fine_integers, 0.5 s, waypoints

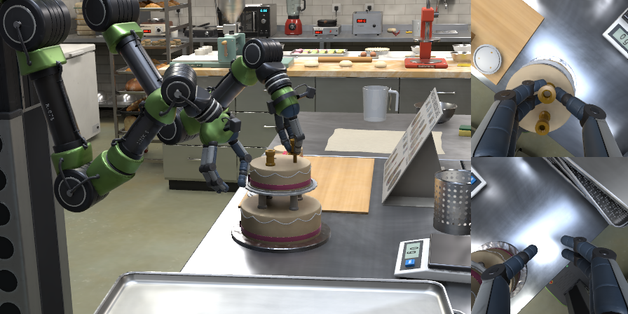R 520 -252 209, 26 -22 -94, -65 -76 0, 36, tips 0 -27 145, 12 26 147, -12 26 146. L 623 -6 232, 17 22 -96, 55 -83 -9, 8, tips 0 13 145, 12 -13 147, -12 -11 146. Base. Camera 849 -1681 656, -21 94 -26, 98 21 -2
51951,-25176,20919,28020,-10250,4934,3611,0,-2714,14547,1151,2597,14694,-1151,2617,14636,62291,-562,23184,-28396,-8320,-3425,754,0,1276,14524,1152,-1289,14664,-1151,-1086,14629,0,0,0

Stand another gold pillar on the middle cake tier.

51946,-25171,20923,28013,-10245,4938,3652,0,-2727,14549,1152,2629,14701,-1152,2623,14678,62266,-562,21718,-28401,-8321,-3432,0,0,403,14167,1152,-371,14301,-1151,-520,14385,3,10,0
